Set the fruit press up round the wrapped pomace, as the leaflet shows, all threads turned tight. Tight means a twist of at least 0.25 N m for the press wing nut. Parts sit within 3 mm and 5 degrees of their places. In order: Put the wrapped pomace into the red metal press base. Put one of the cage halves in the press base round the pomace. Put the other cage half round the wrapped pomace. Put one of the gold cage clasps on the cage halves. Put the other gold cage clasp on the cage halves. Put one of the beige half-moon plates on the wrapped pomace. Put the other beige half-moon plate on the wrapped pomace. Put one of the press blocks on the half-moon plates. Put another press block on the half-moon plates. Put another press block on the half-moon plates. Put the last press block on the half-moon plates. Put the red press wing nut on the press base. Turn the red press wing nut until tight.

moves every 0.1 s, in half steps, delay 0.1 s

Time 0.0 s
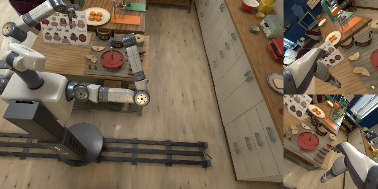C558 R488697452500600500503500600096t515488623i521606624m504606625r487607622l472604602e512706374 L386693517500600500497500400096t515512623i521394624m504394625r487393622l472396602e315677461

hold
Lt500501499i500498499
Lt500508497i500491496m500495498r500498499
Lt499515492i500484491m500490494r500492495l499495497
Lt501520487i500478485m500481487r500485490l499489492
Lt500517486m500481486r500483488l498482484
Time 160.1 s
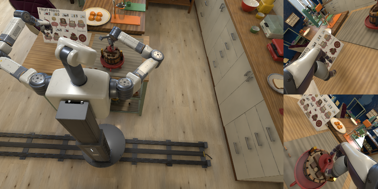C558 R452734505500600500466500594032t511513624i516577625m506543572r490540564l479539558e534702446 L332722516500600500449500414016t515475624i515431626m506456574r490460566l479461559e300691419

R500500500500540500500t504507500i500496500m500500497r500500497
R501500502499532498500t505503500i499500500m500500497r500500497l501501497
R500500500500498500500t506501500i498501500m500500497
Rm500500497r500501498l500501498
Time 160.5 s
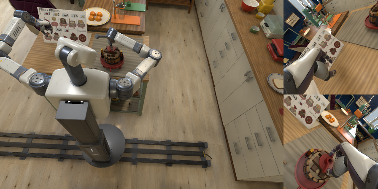C558 R451733505500600500484500599030t508515624i518576625m506543569r491540561l479540555e531702448 L332722516500600500449500414016t515475624i515431626m506456574r490460566l479461559e300691419

Rm500501498l499501499
Rr499501499
hold
R500500500500500500500m500500501
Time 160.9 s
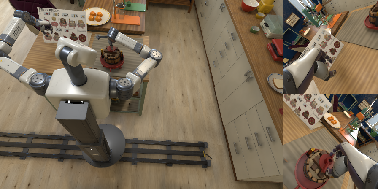C558 R451734505499600500477499597030t510515623i516577625m506544567r490541560l478541554e532703447 L332722516500600500449500414016t515475624i515431626m506456574r490460566l479461559e300691419

R500500500500490500500t505499501i499503500m500499502r500500501l501499501
R500500500500478500500t505493501i499509500m500499505r500500502l501498503
R500500500500468500500t504488501i499514500m500500506r500500504l500500503
R500500500500466500500t503488500i499512500m500500506l500500503
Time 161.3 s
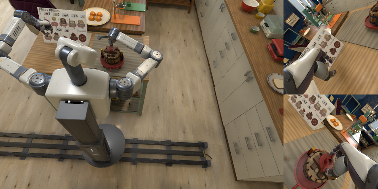C558 R452733505499600500467499594036t513512624i515582625m506543570r490541561l479539556e534703446 L332722516500600500449500414016t515475624i515431626m506456574r490460566l479461559e300691419

R500496500500476500500t501492500i500507500m500500503r500500502l500500503
R500490500r500500502l500500502
R500476500500498500500t500499500l500500501
R503464500l501500501
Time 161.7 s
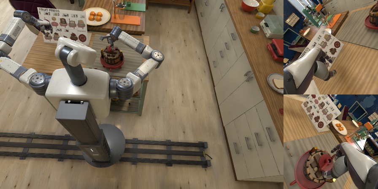C558 R452732505500600500454500589051t515501624i515591625m506543574r490541565l478540559e535702445 L332722516500600500449500414016t515475624i515431626m506456574r490460566l479461559e300691419

R516450501r500499501
R534442500
R563444500e538470474
R589452498e553476458
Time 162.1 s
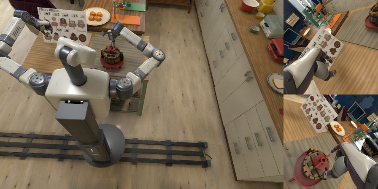C558 R458721505500600500454499589051t515502624i515591625m506543574r490540566l479539560e538698444 L332722516500600500449500414016t515475624i515431626m506456574r490460566l479461559e300691419

R610466496e565484442
R617478496 Le500506500
R613488494
R600496496e547496445
